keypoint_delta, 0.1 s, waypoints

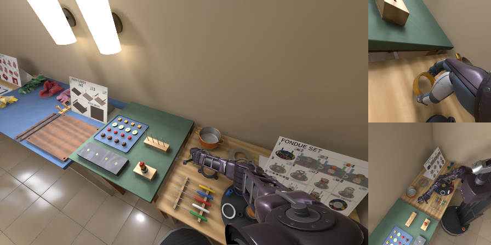R 56 793 425, 0 100 0, -12 0 99, 52, tips 13 5 105, 20 70 105, 5 70 105, -9 34 52, -18 33 47. Base. Head -17 47. Camera 823, 0 73 68, 100 0 0

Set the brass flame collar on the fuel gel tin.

R530444435501499514505499486t501515499i499491499m500491499r500500497l500500498 B500500500 E502501
